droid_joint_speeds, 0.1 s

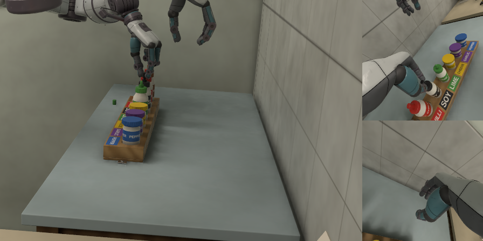R joints 120 23 -81 98 60 -88 71, 778 68 337, 0 0 -100, 100 3 0, 46, tips 21 24 153, 34 91 154, 9 91 154. L joints 67 72 -41 130 62 -65 30, 603 274 177, 2 -1 -100, -92 40 -3, 2, tips 20 -42 153, 24 -73 155, 9 -56 79. Torso joints 455. Base. Camera 1040 -1432 554, -17 94 -29, 98 20 7

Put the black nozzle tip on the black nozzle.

[0.00, 0.00, 0.00, 0.00, 0.00, 0.00, 0.00, 0.61, 0.000, 0.000, 0.000, 0.000, 0.000, 0.000, 0.000, 0.000, 0.000, 0.00, 0.00, 0.00, 0.00, 0.00, 0.00, 0.00, 0.94, 0.005, 0.028, 0.000, -0.005, -0.030, 0.004, 0.000, 0.005, 0.015, 0.000, 0.000, 0.000, 0.00]
